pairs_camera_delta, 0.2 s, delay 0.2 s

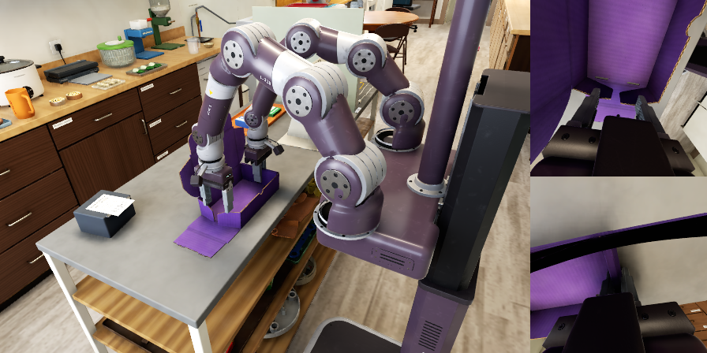R -18 1 1204, 4 84 54, 51 -48 71, 13. L -135 78 1010, 4 85 53, 86 24 -45, 65. Base. Camera 673, -5 -84 -53

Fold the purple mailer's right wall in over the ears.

R: position x=+7 y=+17 z=+8 rotation rx=-0.5 ry=+1.1 rz=-0.2 grip=-6 | L: position x=+5 y=+8 z=+3 rotation rx=-0.1 ry=+0.0 rz=-0.5 grip=+1 | base forward=+0 left=+0 turn_left=+0.0
